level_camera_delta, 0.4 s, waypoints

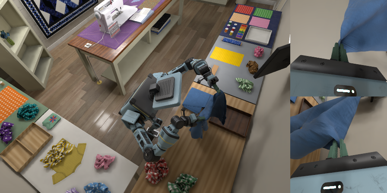R 325 1071 522, 91 34 26, 34 -94 4, 9. L 455 987 690, 35 13 -93, 28 93 24, 3. Base. Camera 1576, -6 82 56, 100 8 0

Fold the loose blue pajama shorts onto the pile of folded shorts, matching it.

R499500500500500499515 L500499500500500500497 B500500500
